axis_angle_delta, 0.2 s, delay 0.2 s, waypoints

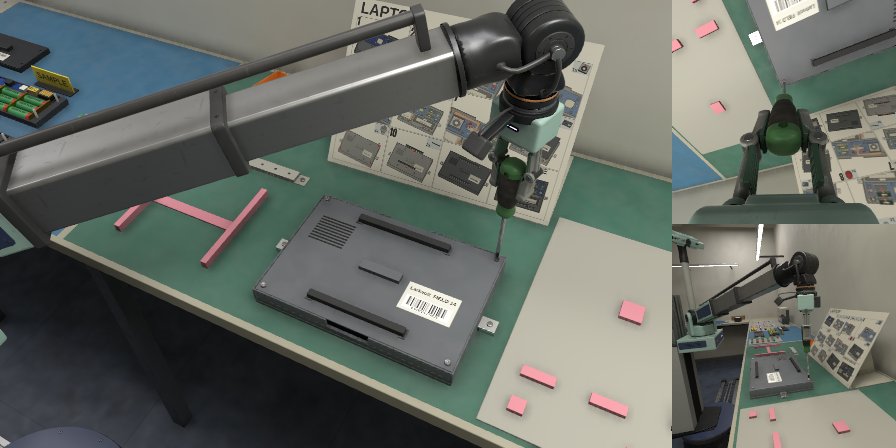R 591 -739 204, 0 0 -100, 33 95 0, 31. Base. Camera -59 -847 820, 58 35 -74, 46 -88 -6

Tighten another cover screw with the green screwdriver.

position: 0.0 -0.1 0.0; rotation: 0.00 0.00 1.00 42.0; gripper: 2.2
base: 0.0 -0.1 0.0
